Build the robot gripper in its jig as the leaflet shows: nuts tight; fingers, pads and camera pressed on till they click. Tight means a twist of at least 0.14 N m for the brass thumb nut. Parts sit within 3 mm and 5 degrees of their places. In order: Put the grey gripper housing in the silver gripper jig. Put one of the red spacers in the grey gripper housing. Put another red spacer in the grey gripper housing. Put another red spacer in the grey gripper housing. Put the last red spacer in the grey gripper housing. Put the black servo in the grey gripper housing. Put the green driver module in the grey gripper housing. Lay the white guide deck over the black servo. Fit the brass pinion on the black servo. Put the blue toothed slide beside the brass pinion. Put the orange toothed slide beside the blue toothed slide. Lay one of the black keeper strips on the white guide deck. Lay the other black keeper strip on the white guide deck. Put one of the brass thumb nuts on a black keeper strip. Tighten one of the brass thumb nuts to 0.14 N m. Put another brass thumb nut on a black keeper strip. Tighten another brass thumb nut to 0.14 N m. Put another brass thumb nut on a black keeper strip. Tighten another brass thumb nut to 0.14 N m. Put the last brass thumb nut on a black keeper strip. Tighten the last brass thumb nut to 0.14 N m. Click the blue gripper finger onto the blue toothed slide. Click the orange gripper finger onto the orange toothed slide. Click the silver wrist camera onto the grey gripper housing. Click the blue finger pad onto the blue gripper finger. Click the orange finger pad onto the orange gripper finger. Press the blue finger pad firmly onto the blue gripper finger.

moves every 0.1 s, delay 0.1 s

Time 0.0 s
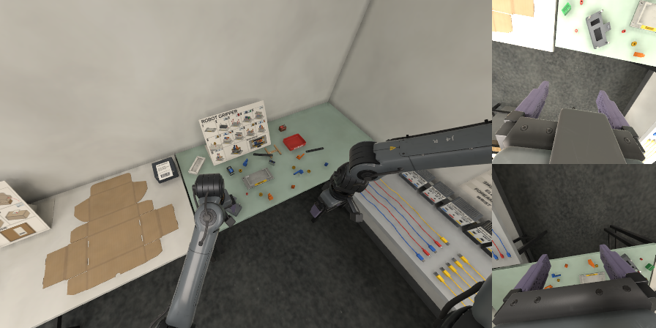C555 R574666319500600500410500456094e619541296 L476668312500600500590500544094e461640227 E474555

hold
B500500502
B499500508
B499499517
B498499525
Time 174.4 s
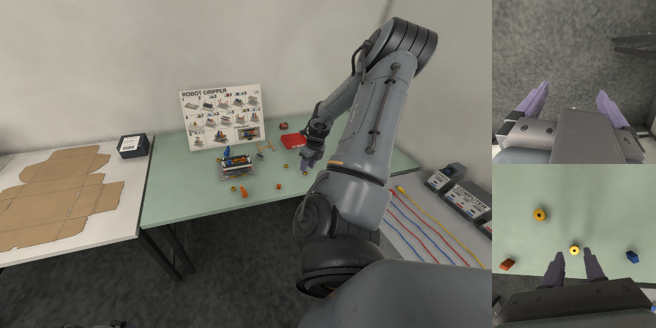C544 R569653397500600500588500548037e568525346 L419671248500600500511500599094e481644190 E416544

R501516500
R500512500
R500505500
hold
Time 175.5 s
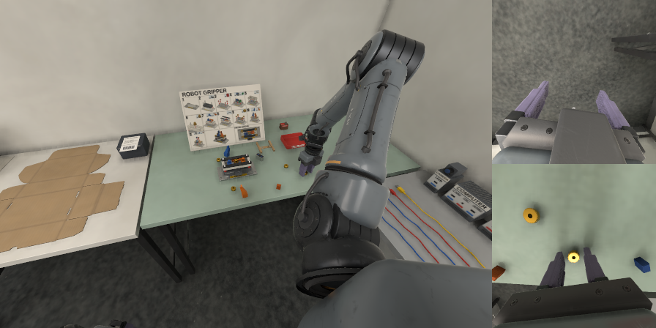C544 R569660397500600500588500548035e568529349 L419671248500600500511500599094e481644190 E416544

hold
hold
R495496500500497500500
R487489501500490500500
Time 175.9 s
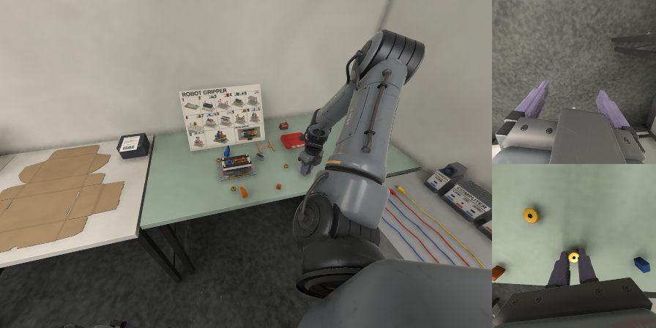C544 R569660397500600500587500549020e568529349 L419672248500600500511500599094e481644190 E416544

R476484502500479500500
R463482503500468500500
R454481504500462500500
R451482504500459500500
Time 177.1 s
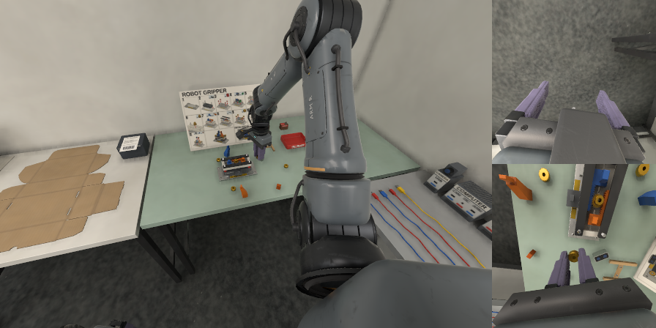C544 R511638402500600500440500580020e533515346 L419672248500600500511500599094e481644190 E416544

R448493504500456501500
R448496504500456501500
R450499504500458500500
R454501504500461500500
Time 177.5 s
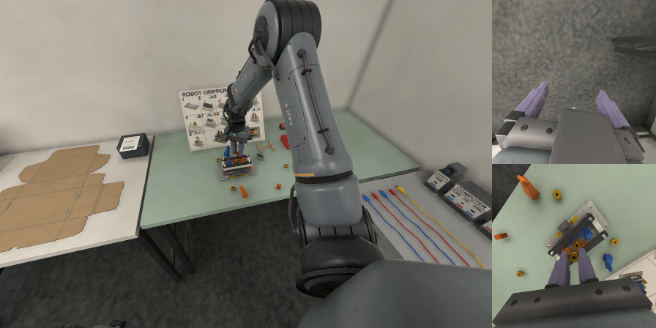C544 R488635404500600500403500524020e516517345 L419672248500600500511500599094e481644190 E416544

R464504503500469500500
R477507502500480500500
R488507501500490501500
R497503500500497501500
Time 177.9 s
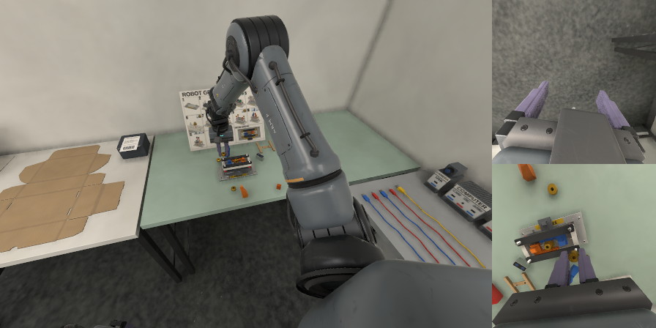C544 R474638405500600500401500483020e504522344 L419671248500600500511500599094e482644190 E416544

R500500500
hold
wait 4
R500501500
R499503501
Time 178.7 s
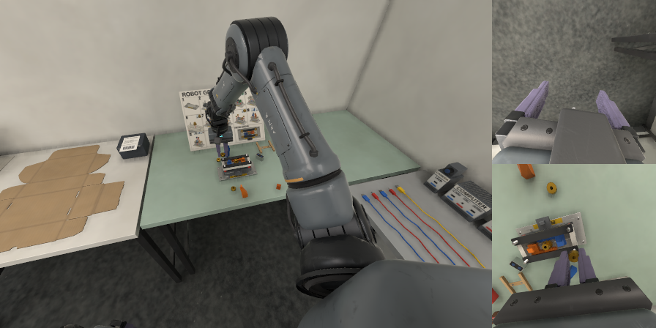C544 R474638405500600500402500482020e504523345 L419671248500600500511500599094e481644190 E416544

R499504501
R500505500
R500505499
R500505499
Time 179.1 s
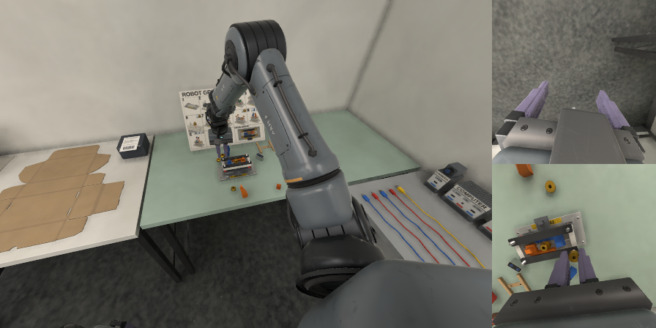C544 R474640405500600500402500482020e503524345 L419671248500600500511500599094e481644190 E416544

R500505500
R500505500
R500504500500513500500
R500502500500536500500
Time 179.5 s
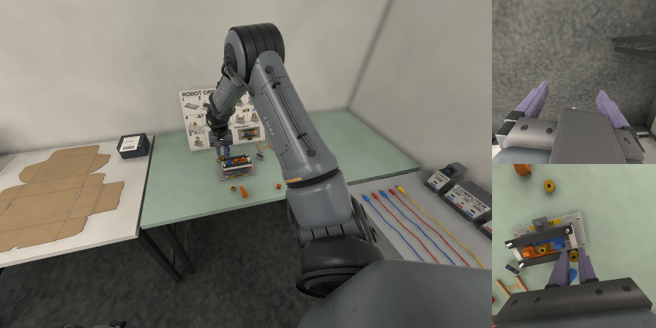C544 R474642405500600500401500485020e503525346 L419671248500600500511500599094e481644190 E416544

R499501500500551500500
R499501500500555500500
R499501500500557500500
R499501501500557500500
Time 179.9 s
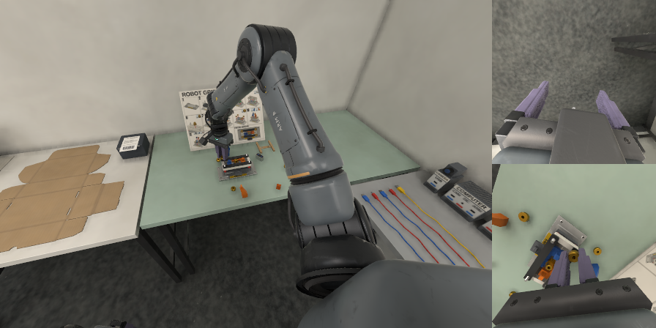C544 R473642405500600500418500558020e509526349 L419672248500600500511500599094e481644190 E416544

R499501501500556501500
R499501501500556501500
R499501501500557500500
R499501501500557500500
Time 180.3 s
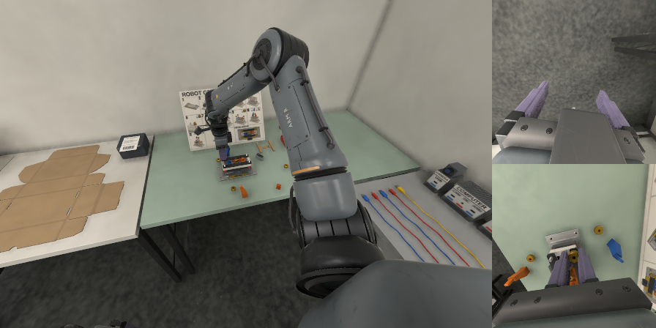C544 R473642406500600499492501600020e516529354 L419672248500600500511500599094e481644190 E416544

R499501501501556500500
R500501501501556500500
R500501501500557501500
R500501501500557501500
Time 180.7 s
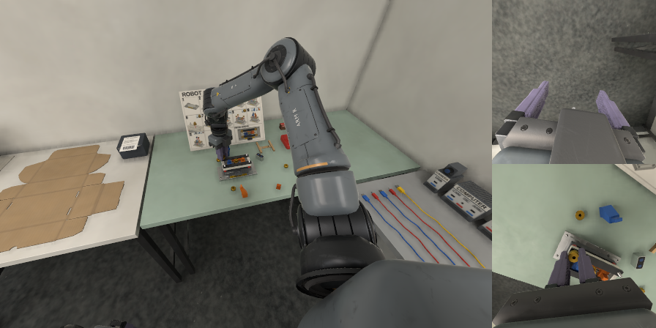C544 R473642406500600500571500570020e523535359 L419671248500600500511500599094e481644190 E416544

R500501501500556500500
R500501501500556500500
R500501501500556500500
R500501501500556500500
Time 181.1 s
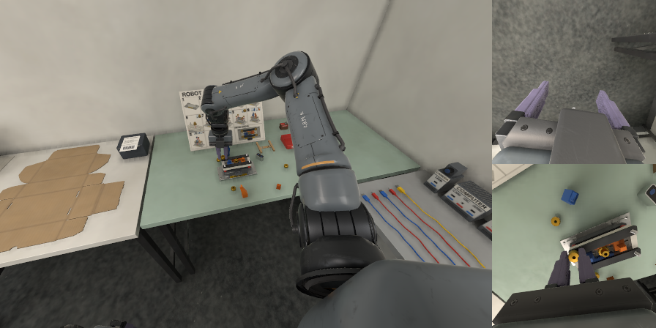C544 R474642406500600500600500491020e529542363 L419671248500600500511500599094e482644190 E416544

R500501500500556500500
R500501500500557500500
R500501500500557500500e503509503
R500501500500556500500e501503501
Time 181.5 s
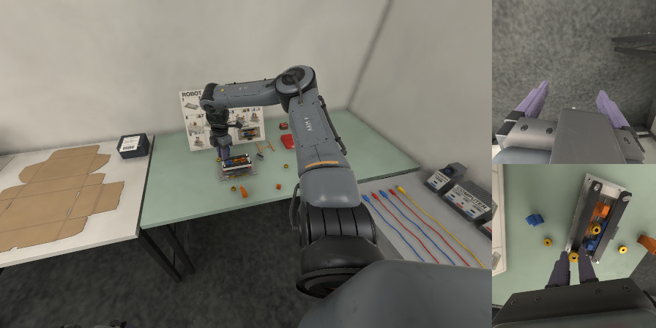C544 R474642406500600500557500418020e532550366 L419671248500600500511500599094e481644190 E416544

R500501500500556500500e500503501
R500501500500556500500e500500500
R500501500500556500500e499498499
R500501500500557500500e500501500
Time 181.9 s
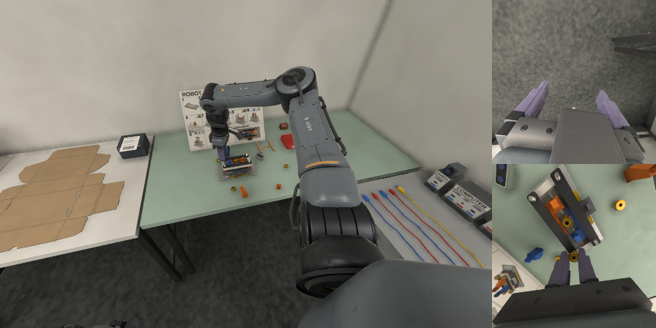C544 R474642406500600500474500403020e533550366 L419671248500600500511500599094e481644190 E416544

R500501500500557500500e500500500
R500501500500556500500
R500501500500556500500e501504501
R500501500500556500500
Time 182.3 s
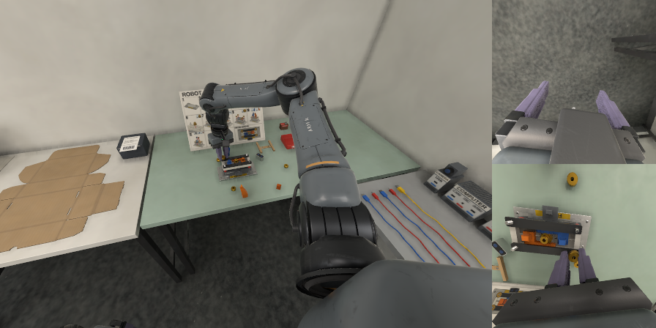C544 R474642405500600500409500458020e533551367 L419671248500600500511500599094e481644190 E416544

R500501500500543500500
R500501500500520500500
R500501500500505500500
hold
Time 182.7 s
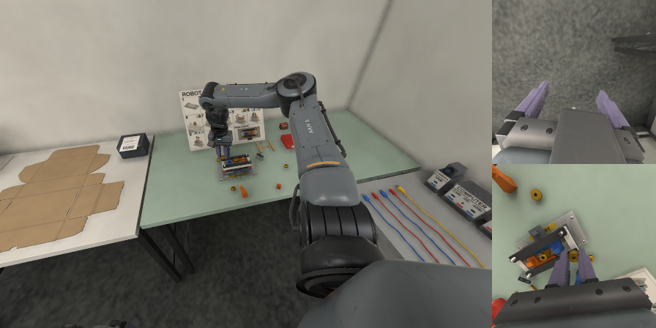C544 R474642405500600500400500507020e533554367 L419671248500600500511500599094e481644190 E416544

hold
R500501500500500500510
R500501500500500500507
hold
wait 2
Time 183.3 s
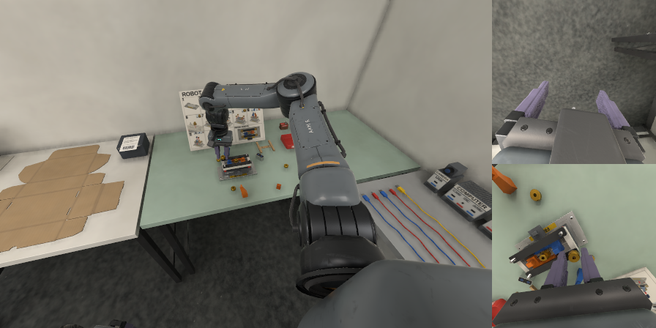C544 R474642405500600500400500508028e533554367 L419671248500600500511500599094e481644190 E416544

hold
R500499500500487500500e499492498
R500498500500464500500
R500498500500450500500
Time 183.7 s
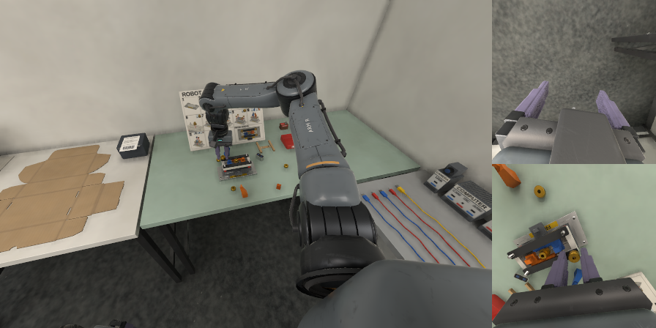C544 R474642405500600500400500492027e533553367 L419671248500600500511500599094e481644190 E416544

R500499500500446500500
R500499500500445500500
R500500500500445500500e493482493
R500500500500446500500
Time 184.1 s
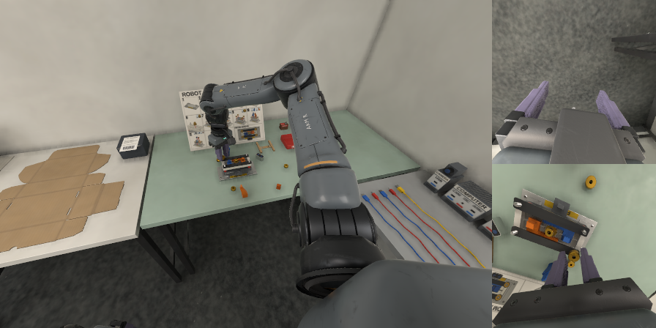C544 R474642405500600500440500420027e531546365 L419671248500600500511500599094e481644190 E416544

R500500500500445500500
R500500501500445500500
R500500501500445500500e489483491
R500500500500446500500
